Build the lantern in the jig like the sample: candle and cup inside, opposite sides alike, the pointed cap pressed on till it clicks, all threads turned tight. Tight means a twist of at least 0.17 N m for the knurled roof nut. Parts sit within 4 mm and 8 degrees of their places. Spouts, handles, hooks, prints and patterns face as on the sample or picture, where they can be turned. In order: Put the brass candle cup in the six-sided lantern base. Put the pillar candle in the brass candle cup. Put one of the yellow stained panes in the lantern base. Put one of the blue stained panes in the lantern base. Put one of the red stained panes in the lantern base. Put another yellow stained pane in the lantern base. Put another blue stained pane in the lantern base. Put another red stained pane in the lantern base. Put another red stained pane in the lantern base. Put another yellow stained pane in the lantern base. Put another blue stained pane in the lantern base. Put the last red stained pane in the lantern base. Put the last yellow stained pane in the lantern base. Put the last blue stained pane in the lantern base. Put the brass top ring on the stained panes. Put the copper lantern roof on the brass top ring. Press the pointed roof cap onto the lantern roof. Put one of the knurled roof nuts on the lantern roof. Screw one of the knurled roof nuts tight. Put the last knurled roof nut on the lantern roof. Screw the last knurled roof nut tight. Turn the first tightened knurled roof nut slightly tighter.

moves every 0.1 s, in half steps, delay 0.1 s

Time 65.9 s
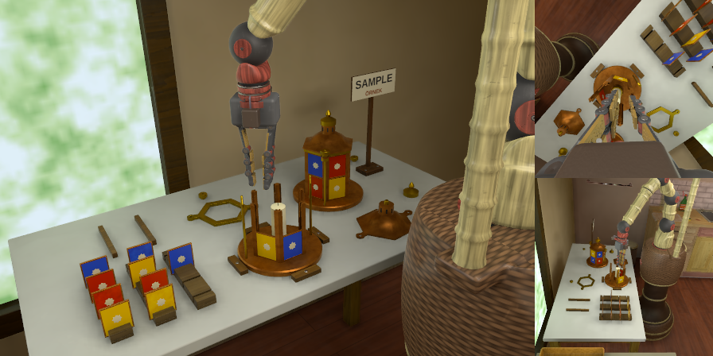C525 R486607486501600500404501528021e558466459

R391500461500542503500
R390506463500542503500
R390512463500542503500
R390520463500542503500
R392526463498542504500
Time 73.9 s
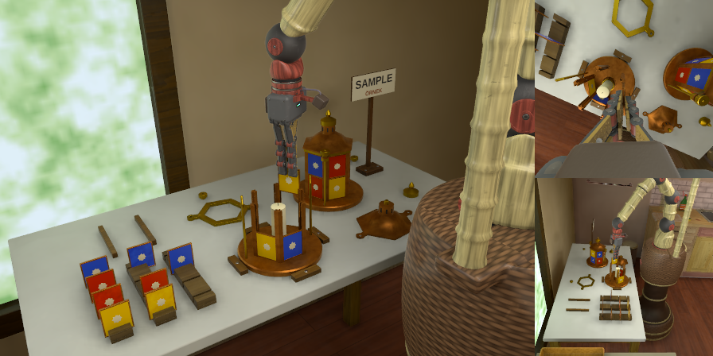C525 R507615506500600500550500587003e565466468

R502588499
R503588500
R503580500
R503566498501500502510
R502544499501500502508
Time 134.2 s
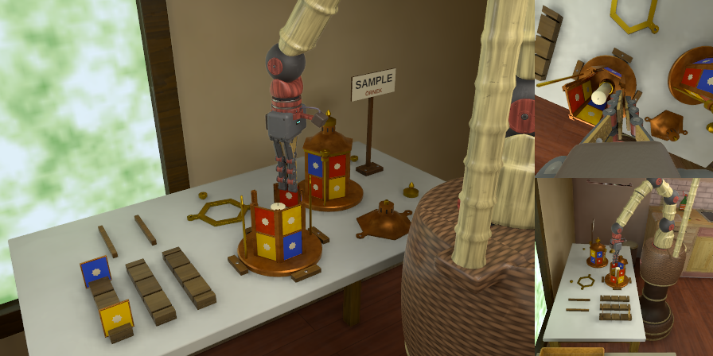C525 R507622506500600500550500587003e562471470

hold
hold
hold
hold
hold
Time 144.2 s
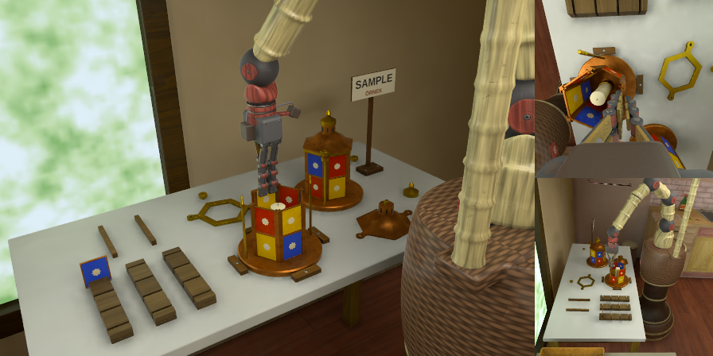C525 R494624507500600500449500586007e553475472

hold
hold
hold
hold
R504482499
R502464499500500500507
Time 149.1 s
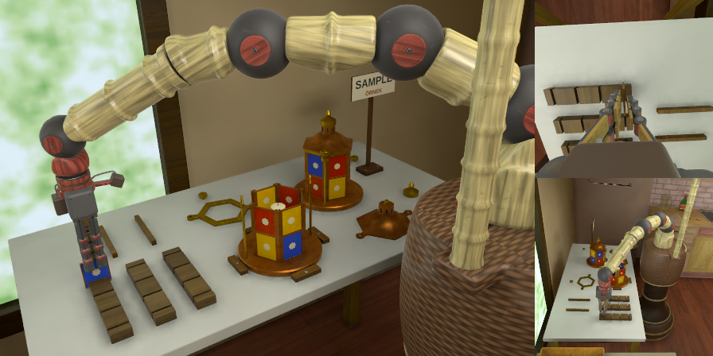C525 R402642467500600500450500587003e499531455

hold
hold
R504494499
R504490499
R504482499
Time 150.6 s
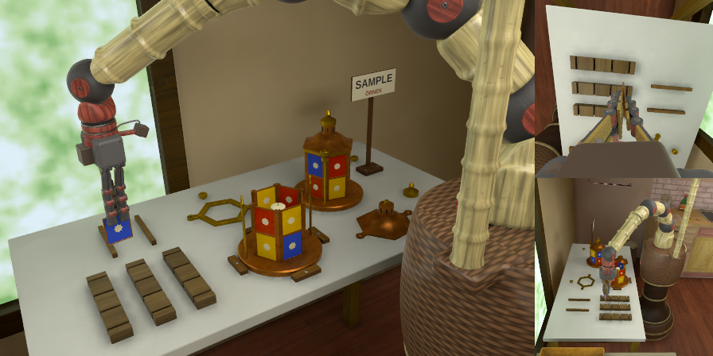C525 R422615474498600500434499575003e518496458

R598448527500458497500
R600450530500458497500
R603454531500458497500
R603456531500458497500
R603460531500458497500
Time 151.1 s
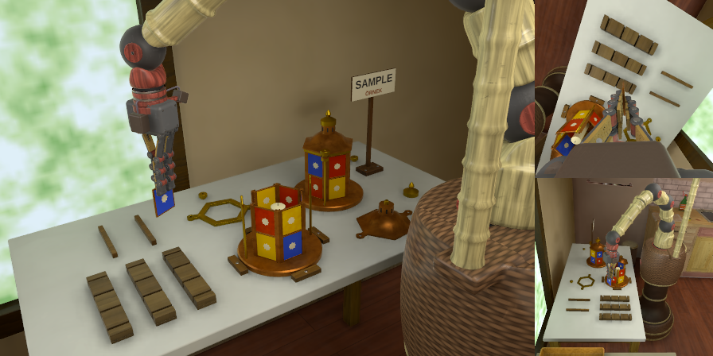C525 R446604482499600500411499547003e537478459

R604462532500458497500
R606468531500460497500
R606474531500462497500
R606484531500466497500
R600496530500470497500
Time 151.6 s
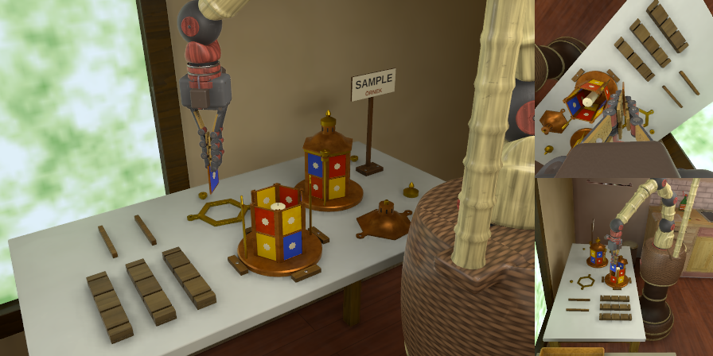C525 R472596490499600500401499514003e556466460

R581518525502480499500
R555534516502486499500
R528538507
R510528503
R503512500
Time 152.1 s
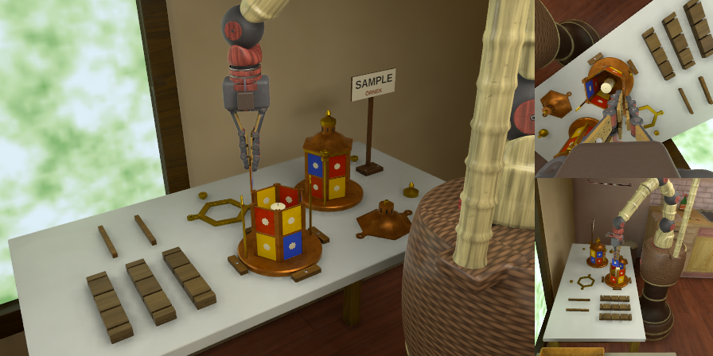C525 R487602494500600500400500500003e560466461

R503502498
hold
hold
R503496500
hold
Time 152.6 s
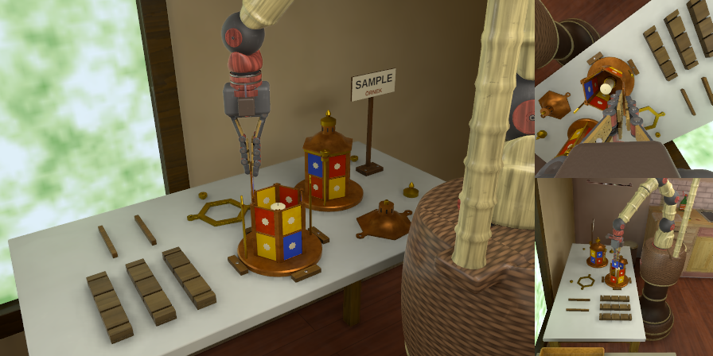C525 R487604494500600500400500500003e560466461

hold
R500498500
hold
hold
hold
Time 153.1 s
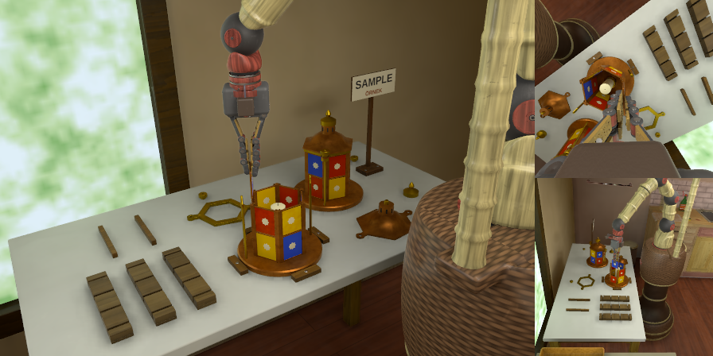C525 R486604495500600500400500500003e560466462

hold
hold
hold
hold
hold
R504496499
hold
R503496498
R503496498
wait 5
R503504500
R501512502
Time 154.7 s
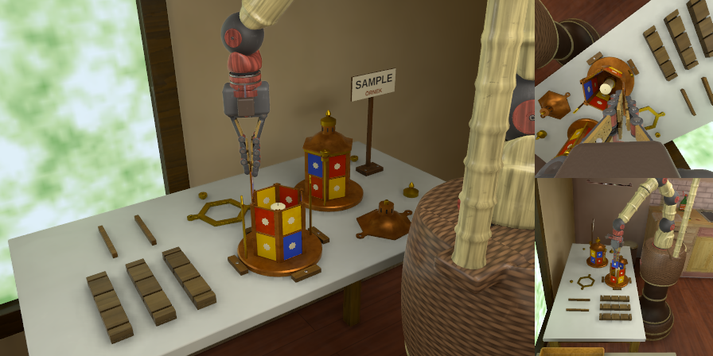C525 R487604494500600500400500500003e560466461

R503518500
R503514500
R503508500
hold
hold
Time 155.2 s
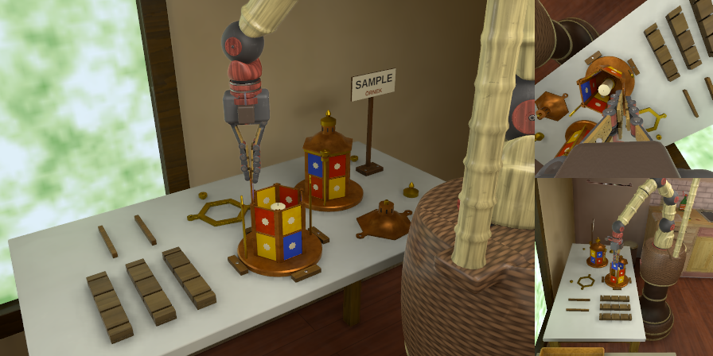C525 R486608495500600500400500500003e558468462

R503496498
hold
hold
R503506500
R503520500
R503542500
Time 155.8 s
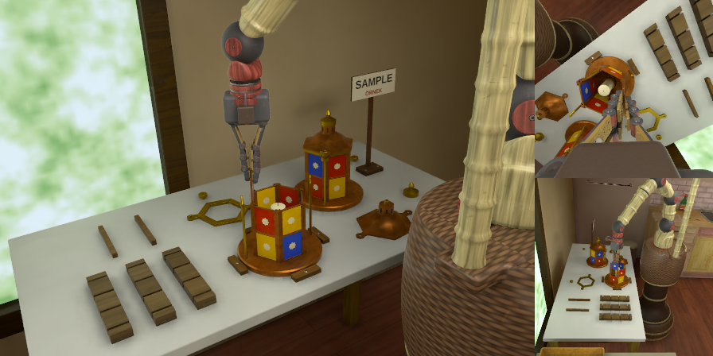C525 R487609495500600500400500500003e557469463

R502554499
R503554498
R503542498500500500510
R503526498500500500508
R504516499
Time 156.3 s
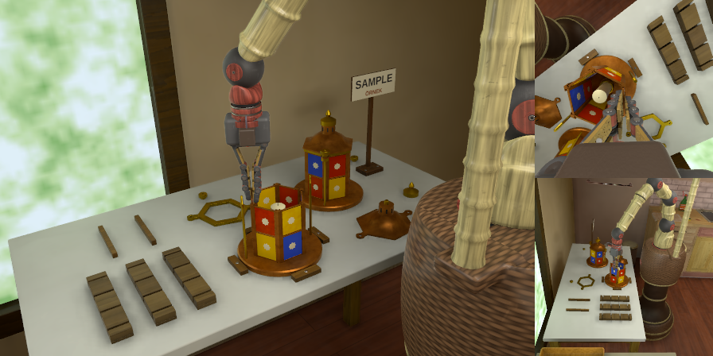C525 R486622495501600500400501500003e550474466

R502506499500500503500
R502500499
hold
hold
hold
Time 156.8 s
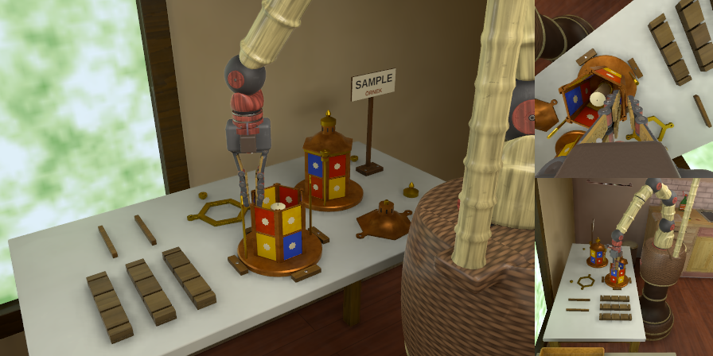C525 R486624495500600500400500500014e550475466

hold
R503482500
R503466500500500500517
R499450506
R498448511500504500500
R488456527500510500500
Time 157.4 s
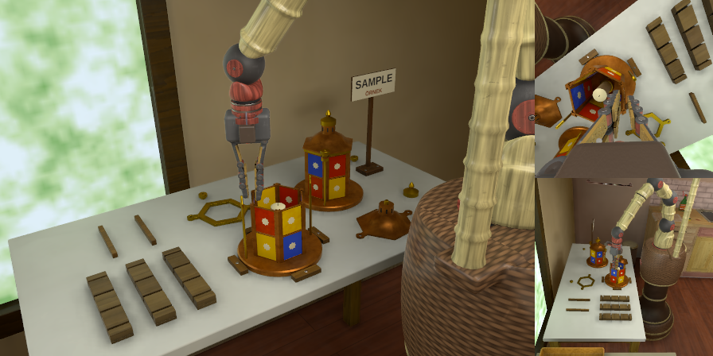C525 R486616496499600500400499501020e554471465

R478470541500518500500
R474488549499526498500
R473496550500534500500
R476504548500538500500
R478508547501540502500
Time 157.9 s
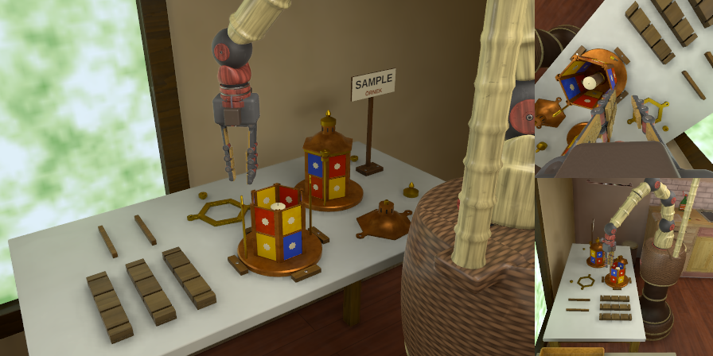C525 R479613508500600499403500525031e550474471

R476514545501542502500
R476518545501542502500
R478526544500542500500
R480532540500540500500
R482536536501540502500
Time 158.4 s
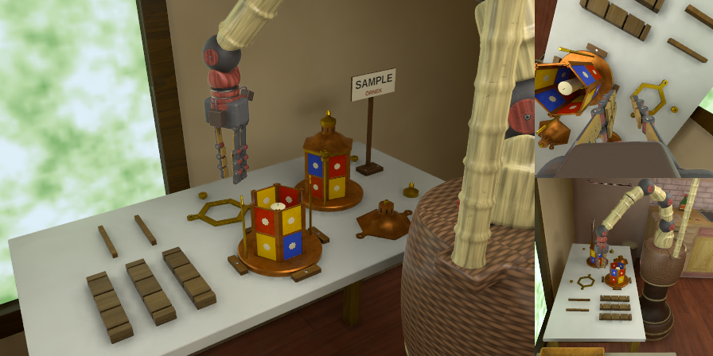C525 R472619519500600499418501558031e542482478

R484538532501542502500
R484540529501542502500
R486544525501540502500
R490548523501540502500
R492550519501540502500
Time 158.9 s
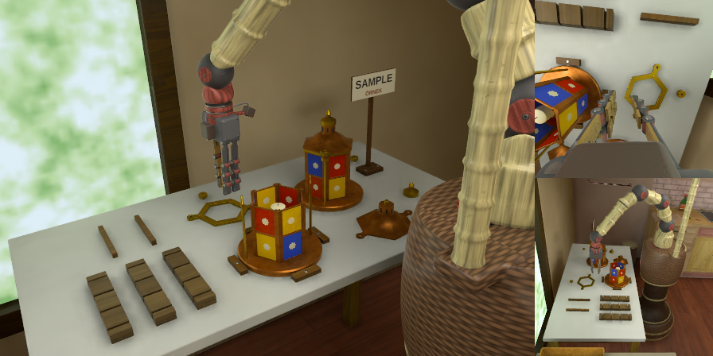C525 R468632527500600499447500585031e536492485

R495550514501538502500
R496552511501534502500
R499554506500528500500
R499552506500520500500
R501544502501510502500
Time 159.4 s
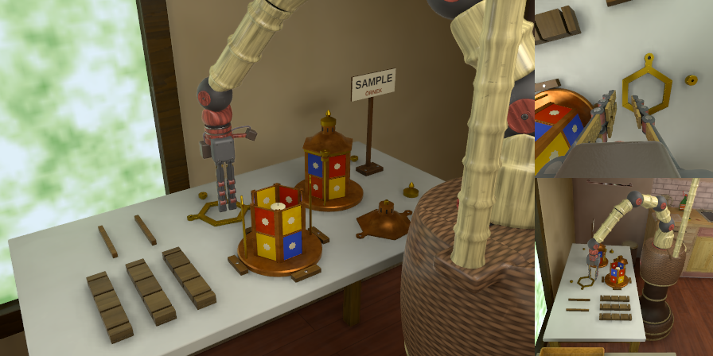C525 R466645529500600499469501595031e530502489

R503534500501504502500
R503520498
R503508500
R503500500
hold
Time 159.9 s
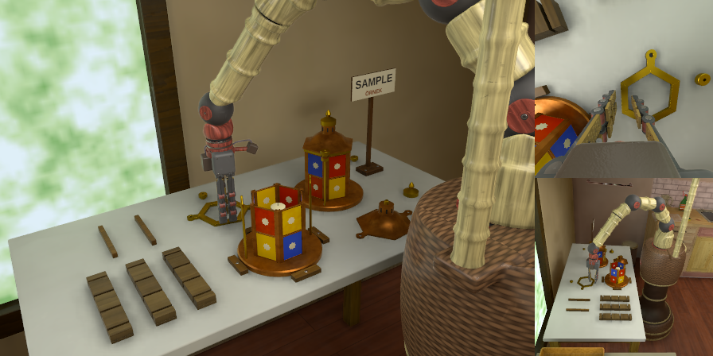C525 R466651529500600500471500596031e528506490

hold
R503506500
R504516502500500500469
R505520504
R504514502
R503506500
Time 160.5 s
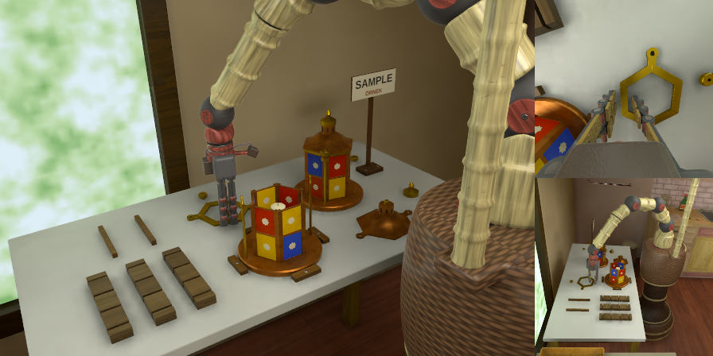C525 R467655530500600500471500596031e527508491

hold
R502498499
hold
hold
hold
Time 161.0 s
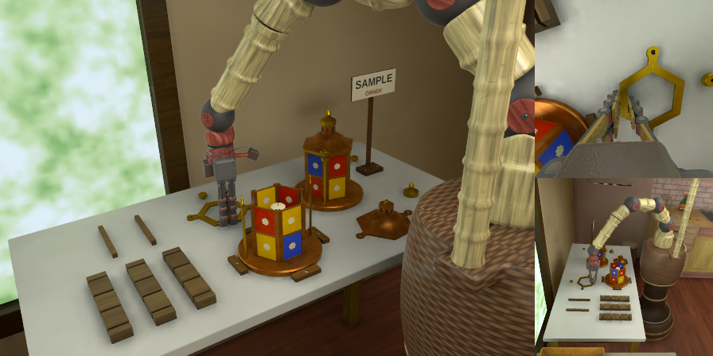C525 R467655530500600500471500596015e527509491

hold
hold
R502492499
R502482499
R504460499
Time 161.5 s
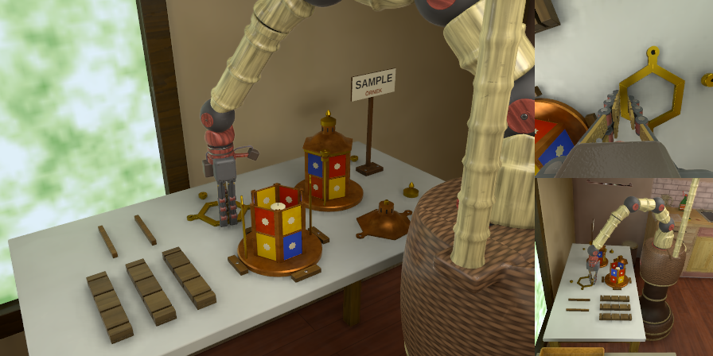C525 R467655530500600500471500596014e528508491

R506438495
R513412488500498500500
R520398477500496500500
R529392468500494500500
R539398458499494498500
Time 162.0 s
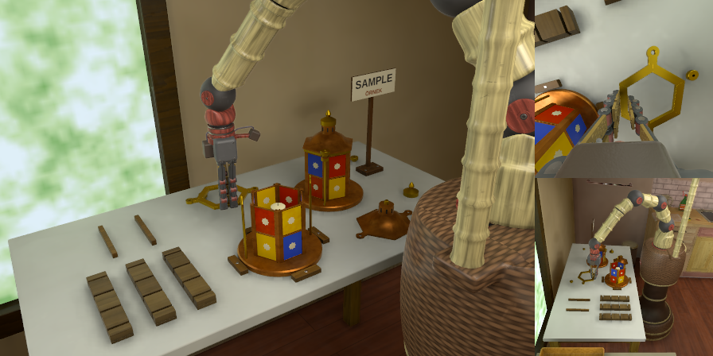C525 R469637527499600500469499595014e536492485

R547406450499492498500
R551414442499490498500
R556420435499488498500
R560426430499486498500
R565436426499486498500
